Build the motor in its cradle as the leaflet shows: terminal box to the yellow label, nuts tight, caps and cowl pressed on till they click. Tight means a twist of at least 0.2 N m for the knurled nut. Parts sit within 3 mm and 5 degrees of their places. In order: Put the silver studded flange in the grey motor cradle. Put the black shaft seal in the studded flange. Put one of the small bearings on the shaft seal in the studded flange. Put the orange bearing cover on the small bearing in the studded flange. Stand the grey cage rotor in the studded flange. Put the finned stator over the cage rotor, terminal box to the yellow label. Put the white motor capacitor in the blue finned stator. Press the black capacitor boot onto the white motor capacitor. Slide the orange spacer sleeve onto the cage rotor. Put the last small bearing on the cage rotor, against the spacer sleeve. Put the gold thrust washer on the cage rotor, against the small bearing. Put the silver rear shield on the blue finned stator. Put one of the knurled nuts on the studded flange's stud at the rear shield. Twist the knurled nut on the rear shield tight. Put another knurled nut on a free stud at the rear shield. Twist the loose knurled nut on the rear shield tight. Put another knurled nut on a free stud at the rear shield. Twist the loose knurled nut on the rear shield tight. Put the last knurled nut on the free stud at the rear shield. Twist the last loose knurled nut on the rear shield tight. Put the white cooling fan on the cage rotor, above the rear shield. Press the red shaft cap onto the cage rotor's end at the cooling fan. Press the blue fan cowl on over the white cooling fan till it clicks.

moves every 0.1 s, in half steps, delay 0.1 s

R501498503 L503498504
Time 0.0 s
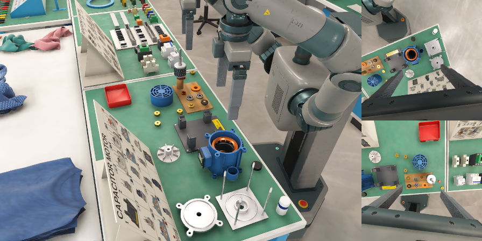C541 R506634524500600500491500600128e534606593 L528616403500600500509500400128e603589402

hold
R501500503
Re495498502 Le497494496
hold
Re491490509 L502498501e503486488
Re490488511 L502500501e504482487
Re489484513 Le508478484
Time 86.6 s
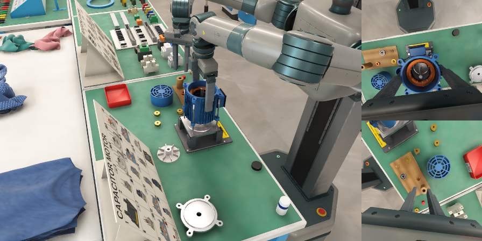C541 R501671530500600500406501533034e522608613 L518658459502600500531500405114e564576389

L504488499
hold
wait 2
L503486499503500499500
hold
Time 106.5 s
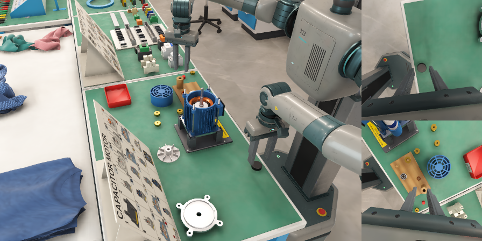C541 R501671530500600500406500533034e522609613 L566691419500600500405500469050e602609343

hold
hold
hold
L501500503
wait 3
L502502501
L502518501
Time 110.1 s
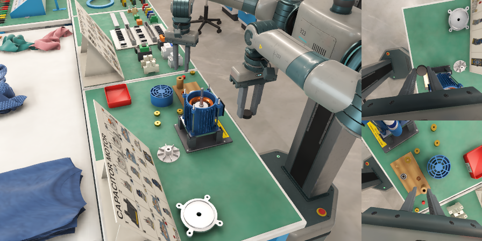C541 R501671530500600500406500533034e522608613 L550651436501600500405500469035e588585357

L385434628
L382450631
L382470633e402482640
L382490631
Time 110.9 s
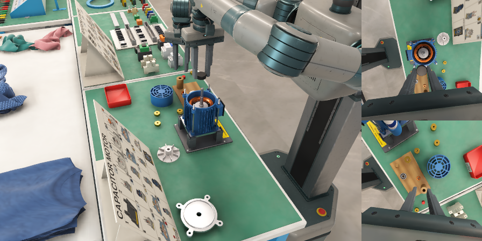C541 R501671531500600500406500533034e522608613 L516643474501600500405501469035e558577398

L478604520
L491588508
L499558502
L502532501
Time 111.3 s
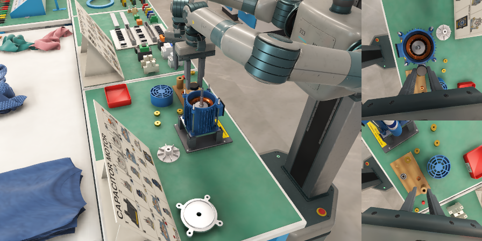C541 R501671530500600500406500533034e522608613 L512658478500600500405500469035e553585403

hold
hold
hold
hold
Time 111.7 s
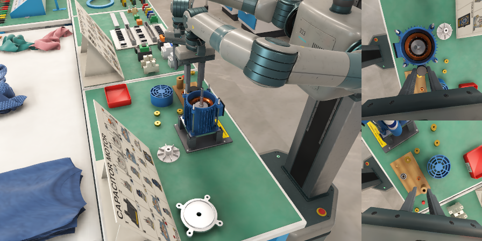C541 R501671530500600500406500533034e522608613 L512661478500600500405500469035e552587403

hold
hold
hold
L503498497
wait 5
L503500499
L503502499
L503506499
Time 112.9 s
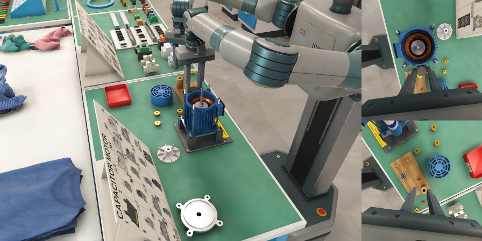C541 R501671530500600500406500533034e522608613 L512661478500600500405500469035e552587403

L503510499
L503512499
L503512499
L503512499
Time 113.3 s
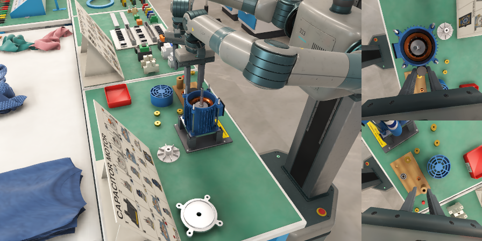C541 R501671530500600500406500533034e522608613 L512663478500600500405500469035e552588403

L503512499
L503512499
L503512499
L503512499
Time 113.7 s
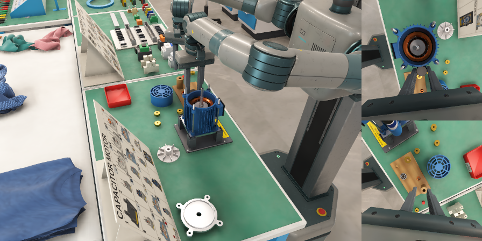C541 R501671530500600500406500533034e522608613 L512665478500600500405500469035e552590403

L503514499
L503498499
hold
hold
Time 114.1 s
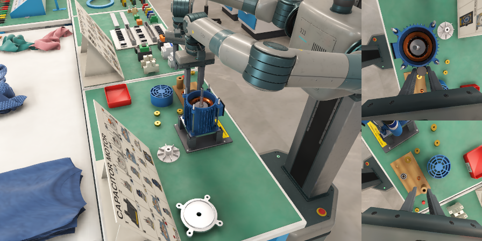C541 R501671530500600500406500533034e522608613 L512665478500600500405500469035e551590403

hold
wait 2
L503498499500500500540
L503498499500500500540
L503498499500500500540
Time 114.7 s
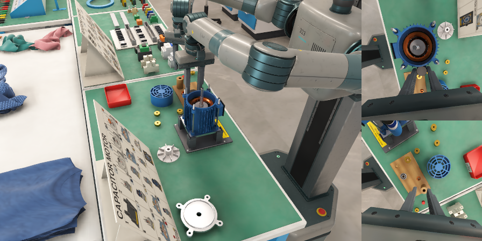C541 R501671530500600500406500533034e522608613 L512665478500600500405500469035e551590403

L503498499500500500540
L503498499500500500540
L503498499500500500540
L503498499499500502540
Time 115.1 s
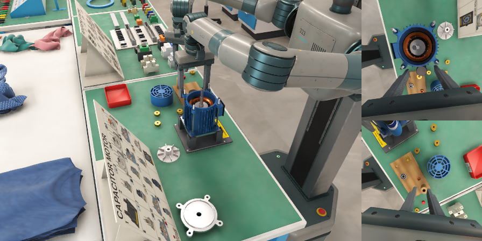C541 R501671530500600500406500533034e522608613 L512665478500600500405500469098e551590403

hold
hold
L503496499
L503492499
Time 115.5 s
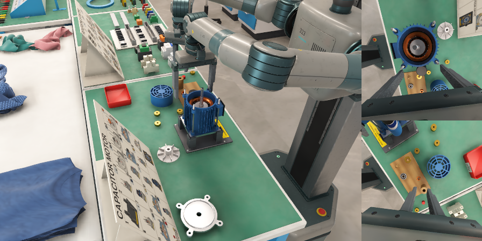C541 R501671530500600500406500533034e522608613 L512665478500600500405500469124e551590403

L503476499
L503454497
L504422495
L504390489e519444500
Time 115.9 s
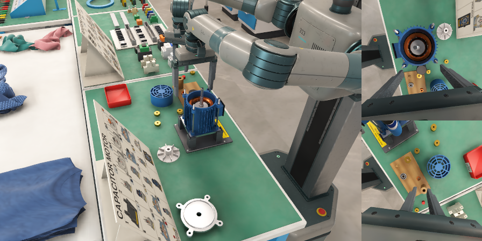C541 R501671530500600500406500533034e522608613 L512661478500600500405499469124e552588403

R506500487 L504372476500492500500e527432494
R511506474 L504366463500480500500
R514520465 L506392445501474498500
R515534463 L506424430501470498500
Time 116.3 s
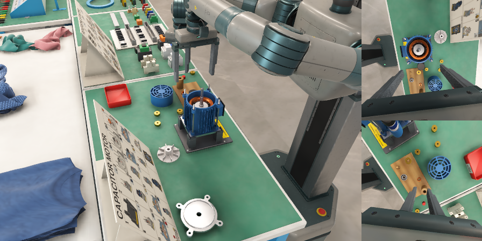C541 R502671528500600500406500533034e521608612 L512642474499600500407499463124e556579402

R513556468 L505466409500466500500
R510576476 L504500387500460500500e541502421
R507582485 L505526367500450500500e549514405
R505572491 L506540350500442500500e556522396
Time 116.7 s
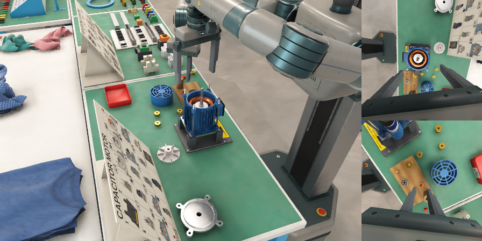C541 R503681524500600500406500533034e518612607 L512637460500600500416500446124e562575393

R504550495 L507546340500434500500e561530394
R503528497 L507550336500430500500e563532399
R503512499 L507550334500428500500e566534404
L507550334500426500500e568534411
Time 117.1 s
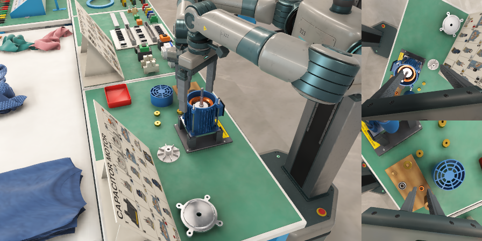C541 R503689523500600500406501533034e518617607 L512644436500600500439500421124e571578377

L507550334500426500500e568536417
L505550333500426500500e565538425
L505550333500428500500e563538432
L505550333498430499500e558538441
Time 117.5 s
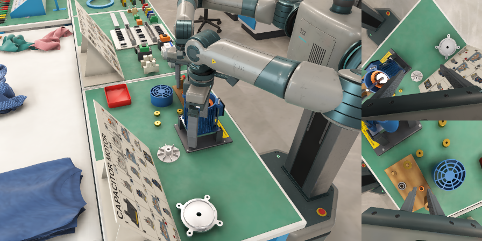C541 R503689523500600500406500533034e518617607 L513652410500600501475501403124e582583363

L506552337498434499500e553538448
L506554348498440499500e546538456
L506566367500448500500
L506586388497454501500
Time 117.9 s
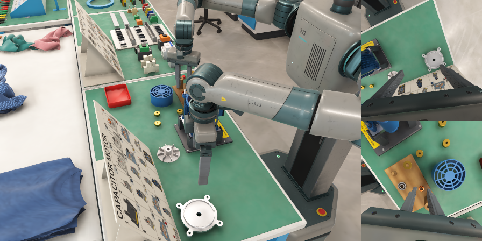C541 R503689523500600500406500533034e518617607 L513660385500600501510501401124e591589353

L503608415497462501500
L503624440497472501500e501562485
L501618465e494556492
L502598482e491546497
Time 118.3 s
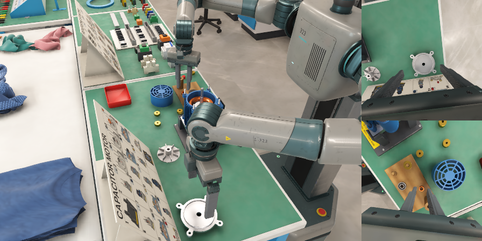C541 R503689523500600500406500533034e518617607 L513677371500600500530500405124e595598349

L503564492
L503534499
L502514501
hold
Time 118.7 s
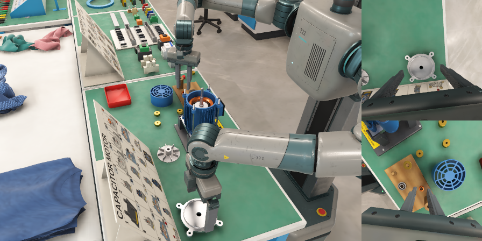C541 R503689523500600500406500533034e518617607 L513688370500600500532500405124e594603348

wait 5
L501498503
hold
hold
L501498503
hold
hold
R504518501
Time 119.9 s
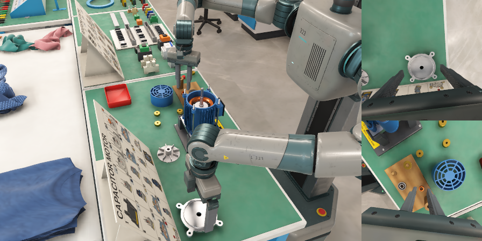C541 R503689523500600500406500533034e518617607 L513688370500600500532500405124e594604348

R506536502
R506546502
R504542501
R502528501
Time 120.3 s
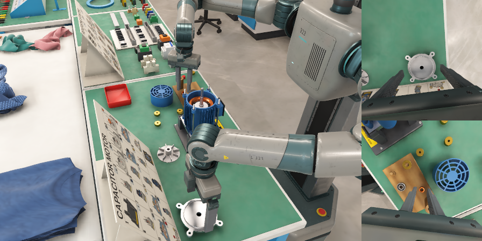C541 R504693523500600500406500533034e518619607 L513688370500600500532500405124e594604348

hold
R502504501
hold
hold
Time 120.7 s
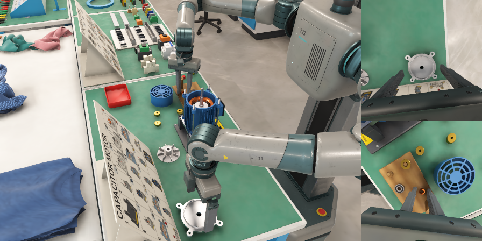C541 R504697523500600500406500533034e518621607 L513688370500600500532500405124e594604348

hold
hold
R502498501500500500479
hold
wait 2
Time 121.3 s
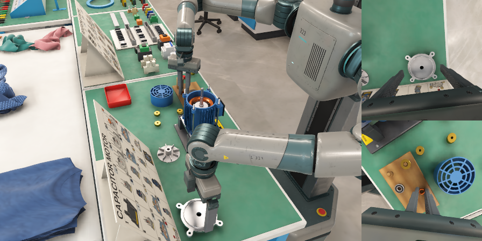C541 R504697523500600500406500533019e518621607 L513688370500600500532500405124e594604348

R502498501500500500494
hold
R502486501
R501468498
R504438489500504500500
R508408471500510500500e486452472 Le495502503
R515384448500520500500e476436452
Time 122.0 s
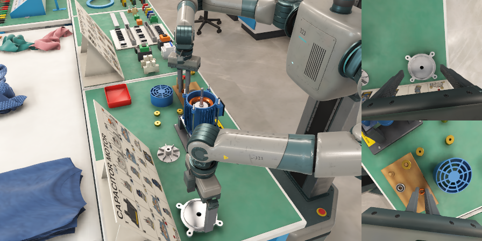C541 R504693523500600500406500533019e518620607 L513688370500600500532500405124e594604348

R520370422500534500500
R527368401502546501500
R529372387502558501500
R531378375500564500500
